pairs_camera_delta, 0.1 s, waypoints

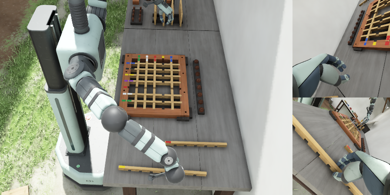R 92 305 1241, -2 64 77, 7 -77 64, 17, tips 12 24 105, 20 54 105, 5 54 105, -9 34 55. L 110 -438 1709, 0 64 77, -89 -35 29, 18, tips 12 -24 104, 20 -54 105, 5 -54 105, -8 -34 55. Base. Camera 1160, 1 -65 -76

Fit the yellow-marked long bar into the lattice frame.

R: position x=+0 y=+4 z=+5 rotation rx=+0.0 ry=+0.6 rz=-0.5 grip=-1 thumb thumb_x=+0 thumb_y=+0 thumb_z=+0 index index_x=+0 index_y=-1 index_z=+0 middle middle_x=+0 middle_y=+0 middle_z=+0 ring ring_x=+0 ring_y=+0 ring_z=+0 | L: position x=+0 y=-1 z=+0 grip=-1 thumb thumb_x=-1 thumb_y=+0 thumb_z=+0 index index_x=+0 index_y=+1 index_z=+0 middle middle_x=+0 middle_y=+0 middle_z=+0 ring ring_x=+0 ring_y=+0 ring_z=+0 | base forward=+0 left=+0 turn_left=+0.0
